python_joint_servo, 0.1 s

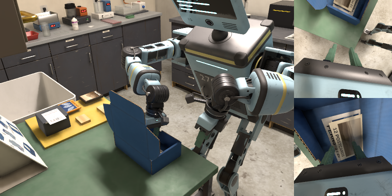R joints 122 11 -99 88 78 -78 -11, 560 -2 893, 28 -1 -96, 96 0 28, 55. L joints 136 52 -97 99 110 -82 -34, 530 242 1022, 6 -27 -96, -99 -17 -2, 39. Torso joints 389. Base. Camera 1094 653 1562, -56 -68 -48, -75 66 -5
right.servo_j([2.131, 0.197, -1.736, 1.532, 1.364, -1.367, -0.192])
right.gripper.move(0.055)
left.servo_j([2.379, 0.914, -1.693, 1.724, 1.921, -1.427, -0.599])
left.gripper.move(0.039)
torso.move(0.389)
base.move(0.000, 0.000, 0.000)

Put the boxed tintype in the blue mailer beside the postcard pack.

right.servo_j([2.186, 0.225, -1.686, 1.564, 1.415, -1.433, -0.189])
left.servo_j([2.379, 0.913, -1.693, 1.723, 1.921, -1.427, -0.599])
